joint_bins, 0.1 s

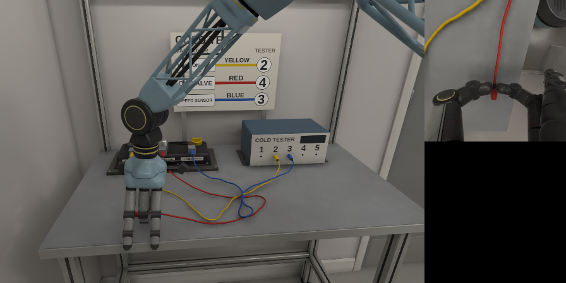R joints 6 52 30 94 -31 39 -116, 759 203 34, 2 7 -100, -90 44 1, 4, tips 0 -16 157, 30 107 171, 0 11 159, -30 108 170. Torso joints 567. Camera 162 384 498, 77 -50 -39, -54 -84 1

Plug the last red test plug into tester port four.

128 128 128 128 128 128 128 0 128 128 128 128 126 130 128 128 128 128 127 129 128
